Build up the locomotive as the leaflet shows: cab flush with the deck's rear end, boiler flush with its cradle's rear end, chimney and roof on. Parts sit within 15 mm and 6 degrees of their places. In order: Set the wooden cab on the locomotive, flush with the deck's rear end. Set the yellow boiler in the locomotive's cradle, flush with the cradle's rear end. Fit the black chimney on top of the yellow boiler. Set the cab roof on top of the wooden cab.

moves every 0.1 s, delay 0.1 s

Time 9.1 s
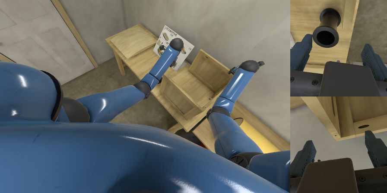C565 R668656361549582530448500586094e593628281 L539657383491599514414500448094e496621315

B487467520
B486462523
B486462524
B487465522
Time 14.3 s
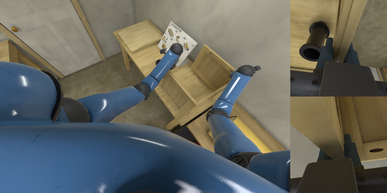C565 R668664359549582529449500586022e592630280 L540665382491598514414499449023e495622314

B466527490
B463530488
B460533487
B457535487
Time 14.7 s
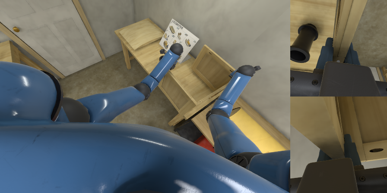C565 R669664359549582529449500586022e593630281 L540665382491598515414499449023e497622315

B454537486
B453538485
B452540485
B451540485
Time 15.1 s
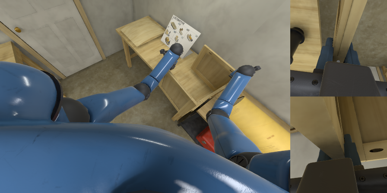C565 R669664359549582529449500586022e594630282 L540664382491598515414499449023e497622316

B450540485
B451540485
B453539485
R499497499 B454538485
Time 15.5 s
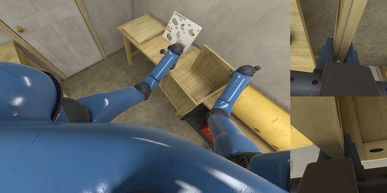C565 R669664359549582529449500586022e594630282 L540664383491598515414499449023e497622316

B456536486
B459533487
B462531488
B465528490
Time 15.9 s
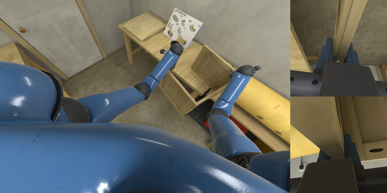C565 R669663359549582529449500586022e594630282 L540664383491598515414500449023e498622316

B469525491
B473521492
B478517493
B483513495
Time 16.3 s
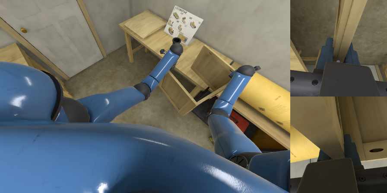C565 R669663359549582529449500586022e594630281 L540664383491598515414500449023e497622315

B488510496
B494506498
hold
hold
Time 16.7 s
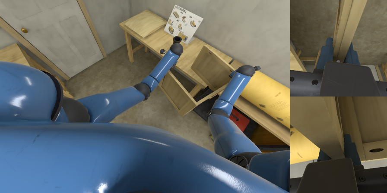C565 R669663359549582529449500586022e593630280 L540664383491598515414500449023e496622314

hold
hold
hold
hold
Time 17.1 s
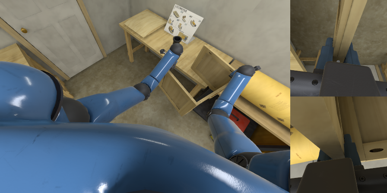C565 R669664359549582529449500586022e591630279 L540665382491598515414499449023e494622313

hold
hold
hold
hold
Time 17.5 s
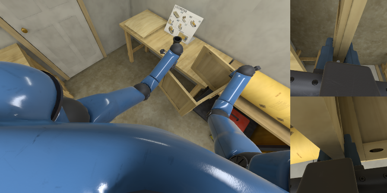C565 R669664359549582529449500586022e592630280 L540664383491598515414500449023e495622314

R499497499500500500500 L499497499500500500500 B499499498
L499497498 B495495489
B488490476
B481484462
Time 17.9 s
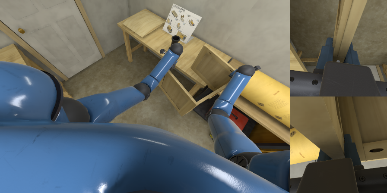C565 R669664359549582528449501586022e592630279 L541665382491599514414499449023e495622312

B474479450
B469475440
B466473434
B464472430
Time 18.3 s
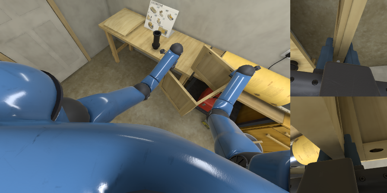C565 R669664359549582529449500586022e589630284 L540665382491599514414499449023e491622315

B464472429
B465474431
B468476436
B471478444
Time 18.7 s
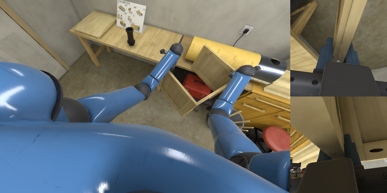C565 R669664359549582529449500586022e589630284 L540664383490598515414499449023e491622316

B477481453
B483486465
B490491479
R495497503 B497496492
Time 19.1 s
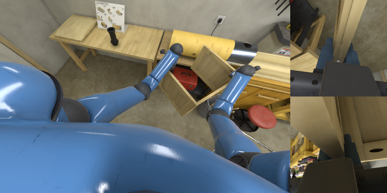C565 R668664360549582529449500586022e590630283 L540664383490598515414499449023e493622316

B502499495
B505498488
B506496479
B508493471
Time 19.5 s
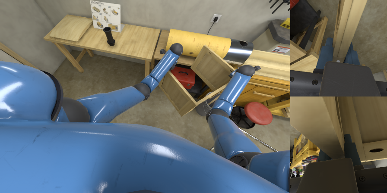C565 R669663359549582529449500586022e593630279 L541665382491599514414500449023e496622312

B509490463
B511488455
B513488448
B515487443
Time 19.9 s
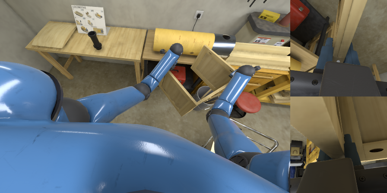C565 R669664359549582529450500586022e589630281 L540664383491598515414499449023e492622313

B517486438
B518485433
B519484429
B519482425
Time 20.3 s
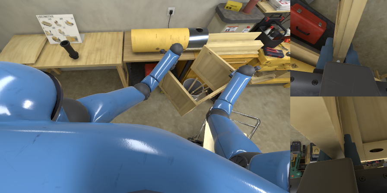C565 R669664359549582529450500586022e590630281 L541665382491599514414499449023e493622312

B520481422
B520481421
B521481420
B521482420
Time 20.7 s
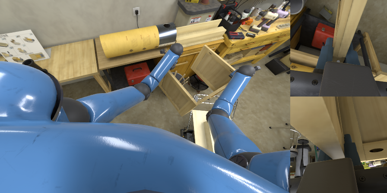C565 R669664359549582529450500586022e588630281 L540665382491598514414499449023e491622312

B520482421
B520482423
B519483427
B518484430
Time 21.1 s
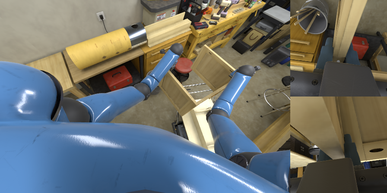C565 R669664359549582529450500586022e589630281 L540665382491599514414499449023e492622312

B517484434
B516486438
B515488444
B513489451
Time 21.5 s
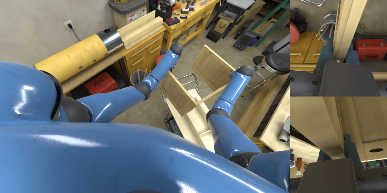C565 R669664359549582529450500586022e589630281 L540665382490598514414499449023e492622313

B511490459
B509492466
B508494473
B506496481
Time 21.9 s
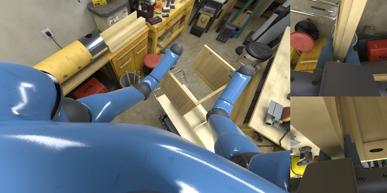C565 R669664359549582529450500586022e590630280 L540665382491598514414499449023e493622313

B503498489
hold
hold
B500500500
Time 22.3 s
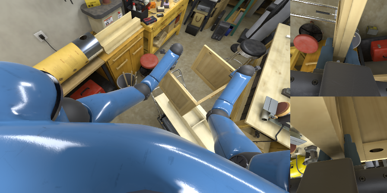C565 R669664359549582529449500586022e591630279 L540665382491598514414499449023e495622313

R498498498 L499499498
R500504498e500506500 L500504498e500506500
R500510498e500513500 L501510499e501512500
R500514499e500518500 L500514499e501517501
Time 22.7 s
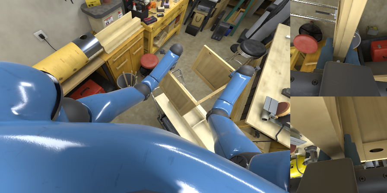C565 R669664359549582529449500586022e592629280 L540665382491599515414499449023e495622314

R499517500e500520500 L499517499e500519500
R498520499e500521500 L498522499e500521500
R498521498e499521499 L498522499e500521500
R498518498e500520500 L499519498e500520500
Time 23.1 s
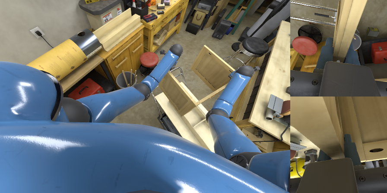C565 R669665359549582529449500586022e592629279 L540666382491599515414499449023e495621313

R499516498e500519500 L499516498e500519500
R499515498e500519500 L499515499e500518500
R499516499e500519500 L499516499e500518501
R499515499e500519500 L499516499e500519500
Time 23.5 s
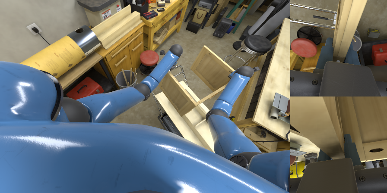C565 R669666359549582529450500586022e592629279 L540666382491598515414499449023e495622313

R499515499e500519500 L499516499e500519500
R499516498e500519500 L499516499e500519500
R499515498e500519500 L499516499e500519500
R499516498e500520500 L499517498e500519500
